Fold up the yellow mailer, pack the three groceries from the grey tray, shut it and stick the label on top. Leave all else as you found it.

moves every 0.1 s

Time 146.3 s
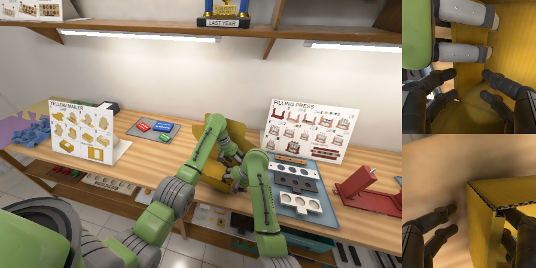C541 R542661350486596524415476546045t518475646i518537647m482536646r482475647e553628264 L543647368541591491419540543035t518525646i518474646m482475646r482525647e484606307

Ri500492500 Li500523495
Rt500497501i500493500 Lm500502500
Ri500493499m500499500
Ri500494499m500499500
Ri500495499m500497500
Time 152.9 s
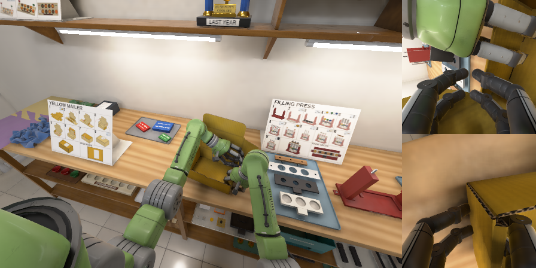C541 R542663349487596523415477547004t518496643i518516643m482520644r482500643e553629262 L547639364578559477444581517003t518511646i518492647m482488646r482508647e475609305

Lt500496500i500504500m500504500r500496500
L500500499t500496500m500505500r500497500
Lt500495500m500505500
L500502499m500505500
L500506498t500496498i500507497m500505498r500493497
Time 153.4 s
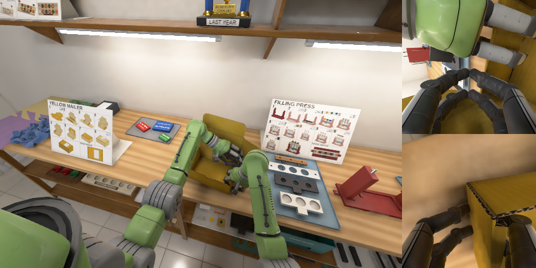C541 R542663349487596523415477547004t518496643i518516643m482520644r482500643e553629262 L547640364578559477444581517000t518506647i518493648m482492647r482506648e475609305

Rt500513493i500478490r500524483 L500509498t500496498m500506497
L499509499
L499508499500499500500i500507497
L500509499t500492496i500514493m500513494r500487494
L500510499t500482490i500530482m500529483r500473483
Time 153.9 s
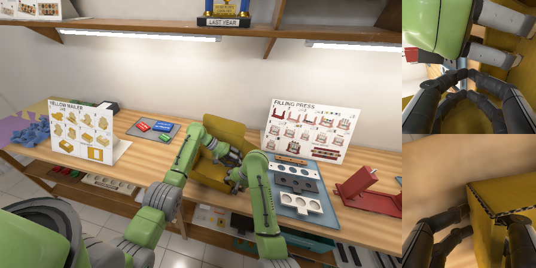C541 R542663349487596523415477547004t518496643i518516643m482520644r482500643e553629262 L547643365578558478444581516000t519503646i518493648m482491647r482502646e475611305

Lt500474482i500543467m500542469r500463470
Lt500474482i500544466m500543468r500463470
hold
hold
Rt500507496i500488495m500487495r500513492 L501509498r500465472
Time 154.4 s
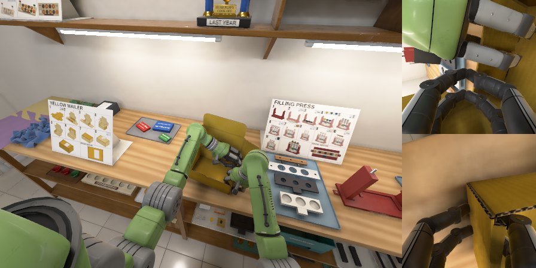C541 R542663349487596523415477547004t518496643i518516643m482520644r482500643e553629262 L547644365578558478444581516000t519500644i518492648m482491647r482500644e475611305

Rt500499500i500499500m500499500r500501500 L500513498
Rt500501500r500501500 Lt499477484
Rt500501500i500499500m500499500 L500511499
Rr500502499 Lr500467474
R500500500i500498499
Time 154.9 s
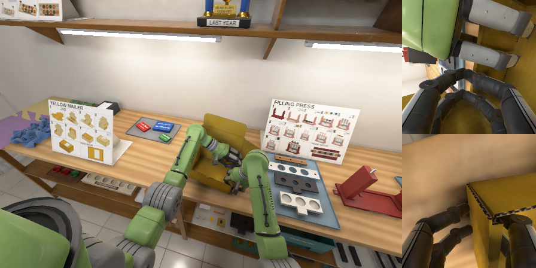C541 R542663350487596523415477547007t518495644i518518644m482522645r482499644e553629263 L547645365578558478444581516000t519498642i518491648m482490648r482498643e475612306

Rt500502499m500497499
Ri500497499r500503499 L501509498
Rt500503499m500496499
Rt500503498i500496498r500504498
Rt500500498i500499498m500499498r500501498
Rt500489500i500507500m500507500r500490500 L501510498
Rt500480501i500514501m500513500r500476501 L501512498
R500498500t500481503i500515503m500514502r500473503
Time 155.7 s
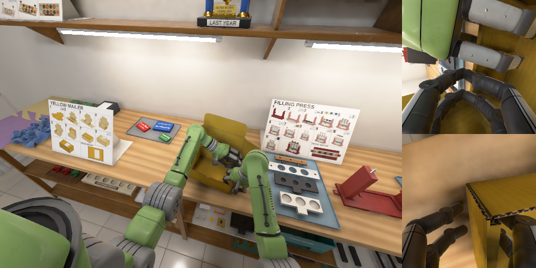C541 R542662350486596524415477546028t518482643i518526645m482529645r482485644e554629263 L547645365578558478444581516000t519498642i518491648m482490648r482497643e475612306

R501497500t500487503i500508502m500507502r500483503 Lt500480486m500545467r500468474
R501498500t500491503i500501501m500501501r500494502 Li500546465
R501498500i500497501m500497501
Rt500495502i500496500m500496500
Ri500496500m500495500
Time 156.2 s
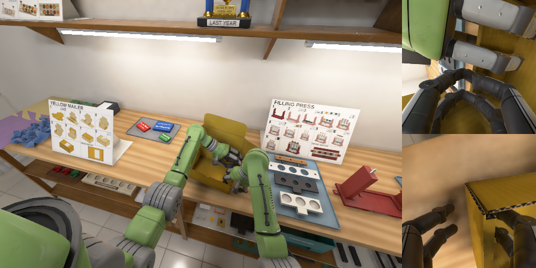C541 R542661350486596523415477547040t518472647i518529646m482531647r482474646e554628263 L547645366578558478444581516000t519498642i518491648m482490648r482497643e475612306

Ri500497500m500495500
Rm500495500
Rm500497500 L501510498i500545466m500544467r500469475
Rt500498500 L501501498t499492494i500532479m500531480r500482487
Rt501499500 L500490498t499516503i500502495m500502495r500511501
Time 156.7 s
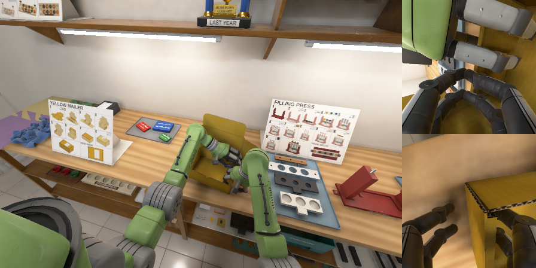C541 R542661349486596523415477547038t518472647i518526646m482526646r482474646e553628263 L547644365578559478443581516000t518501643i518492647m482490648r482499643e475612305

L495483499501500503500t500531504i500479499m500480499r500532504
Rt500499501e500500499 L488480500503499506500i500473501m500477500r500533504e498495498
Rt499499501 L476483502506499510500t500522502i500476502
Rt499499501 L467487503507498514500t500510500
L463490505508497516500t500504500
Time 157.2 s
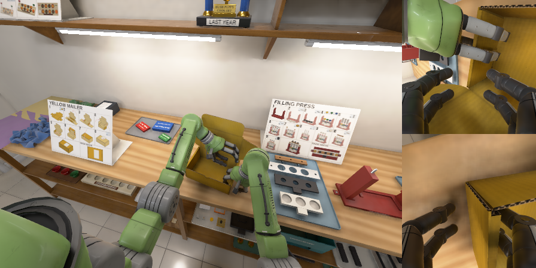C541 R542661349486596523415477547037t518473647i518526646m482526646r482474646e553628262 L535636366567573486430569520050t518534647i518468647m482468647r482532647e473608303

L462491505508498517500
Rt500500501 L462491505508498517500t500499500
Rt500500501 L462492505508497517500
Rt500501500 L461492505508497517500
R500501500t500500499 L464492505508498516500
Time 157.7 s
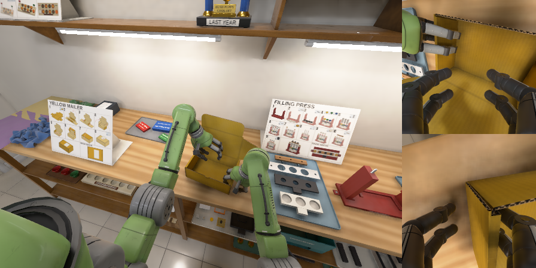C541 R542661349486596523415477547037t518474647i518526646m482526646r482474646e553628262 L514633369543590501412541525050t518533647i518467647m482468647r482533647e470604299

L478495503505499510500
L492498501
hold
hold
hold
hold
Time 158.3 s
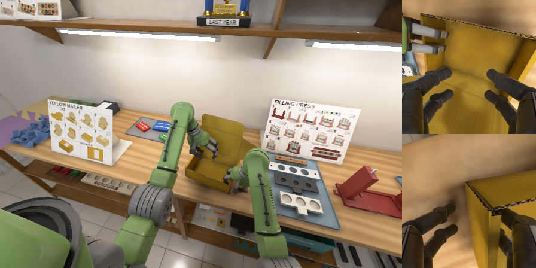C541 R542661349486596523415477547037t519474646i518526646m482526646r482474646e553628262 L510632370537593504410535525050t518533647i518467647m482468647r482533647e469603298

R500498499 L500497498
R500492499e500497502 L500491499e500494501
R500486499e500493503 L500487499e500490502
R500486499e500490502 L500487499e500489501
R500488499e500489501 L500489498e500490501
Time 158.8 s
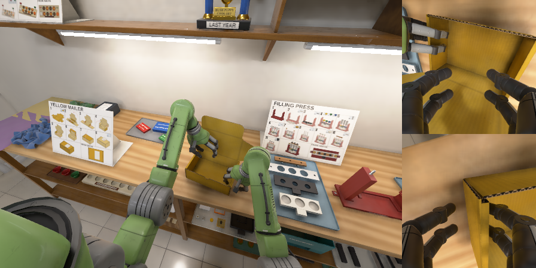C541 R542659349486596523415477547037t519474646i518526646m482526646r482474646e553628263 L510630370537593504410535525050t518533647i518467647m482468647r482533647e469603298

R500489499e500489501 L500489499e500490501
R500490499e500490501 L500490499e500490501
R500491499e500491501 L500490499e500491500
R500491499e500491501 L500491499e500492500
R500490499e500491501 L500490499e500492501
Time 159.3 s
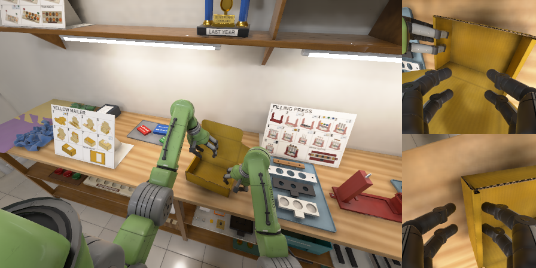C541 R542659349486596523415477547037t519474646i518526646m482526646r482474646e553628263 L510630370537593504410535525050t518533647i518467647m482468647r482533647e469603298

R500491499e500491501 L500490498e500492501
R500491499e500491501 L500491498e500491500
R500490499e500490501 L500490499e500490501
R500490499e500490501 L500490499e500490501
R500490499e500491501 L500490499e500491501
